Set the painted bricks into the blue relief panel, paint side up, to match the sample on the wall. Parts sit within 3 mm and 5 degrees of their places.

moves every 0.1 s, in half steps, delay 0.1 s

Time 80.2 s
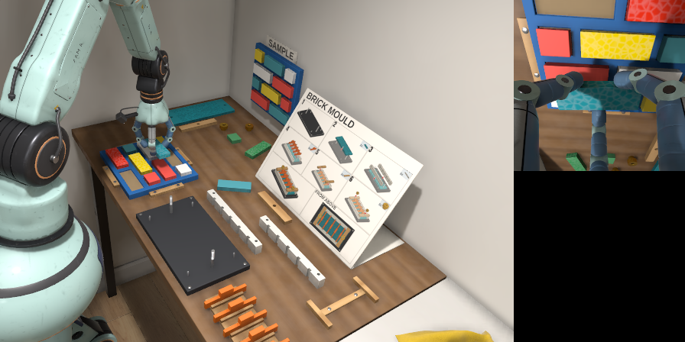C536 R442689532500600501489499599042t500472646i524512645m472516647e432554486

R439520422499506501500
R449532435500506500500
R466540455i496501500
R481540477499502501500
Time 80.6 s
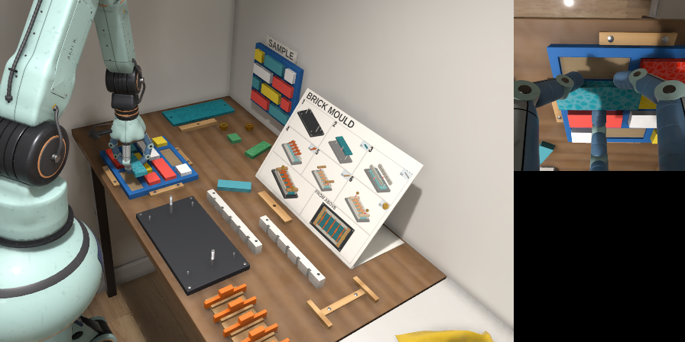C536 R431696518500600501493499600042t500472646i524512645m472516647e429553485

R493526490499502501500
hold
hold
hold
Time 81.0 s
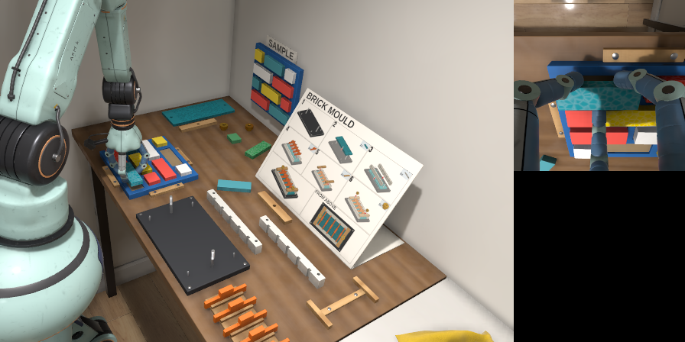C536 R430699516500600500494500600042t500472646i524513646m472516647e429555488

R500506503
R501512504500502500500
R503512503
R501510501
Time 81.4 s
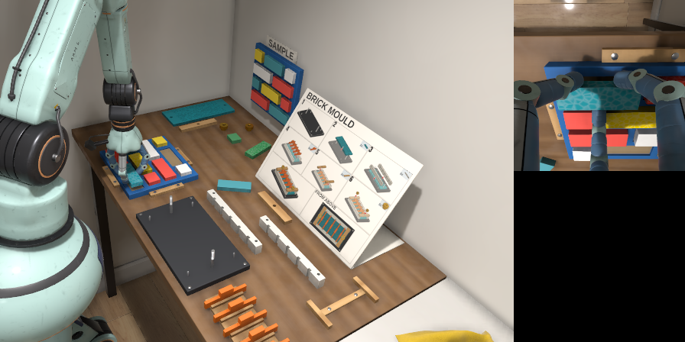C536 R430701517500600500494500600042t500472646i524513646m472516647e430556489

R500508500
R500506500t500502500m505496499
R500504500t500501500i499500500m502499500
Rt500499500i501501500m499501500
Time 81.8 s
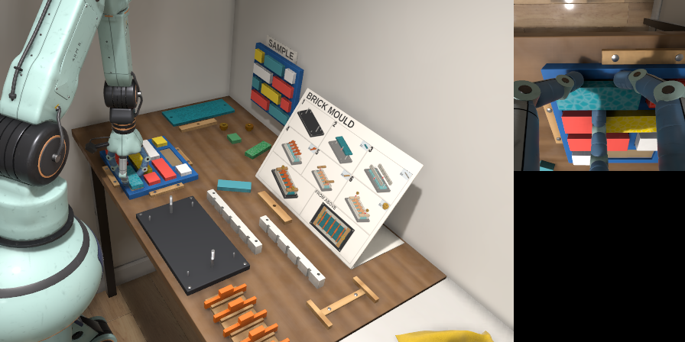C536 R430703517500600500494500600043t500472646i524513646m471516647e430557491

Rt500497500i503502500m498502500
Rt500495500i505503500m496502500
hold
Rm497502500
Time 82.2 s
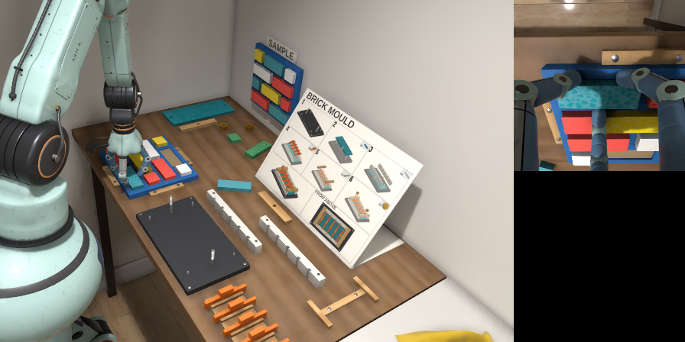C536 R430703517500600500494500600051t500467646i528515646m469517647e430557491

Rm497502500
hold
Rm497503500
hold
hold
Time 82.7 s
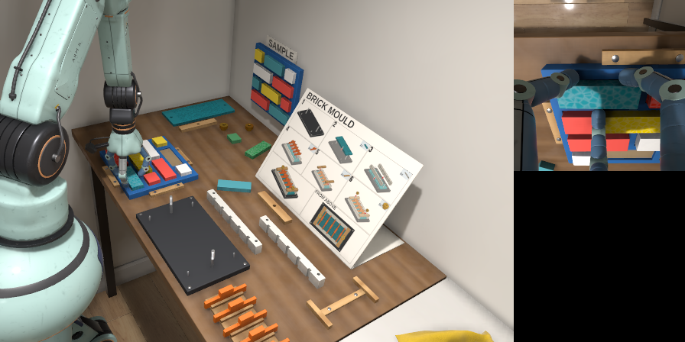C536 R430703517500600500495500600053t500467646i529516646m467518647e430557491

hold
R500482500
R503462500t500496500i504503500m496505500
R524452502t500495500i505503500m499501500
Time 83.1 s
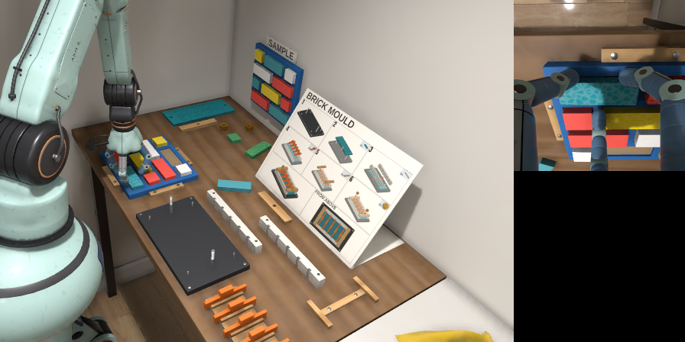C536 R430699517500600500495500600056t500466646i530516646m466520647e429554487

R551452504i504503500
R575466506500502500500i502502500m502498500
R592482509t500499500
R599494511499504499500m501499500
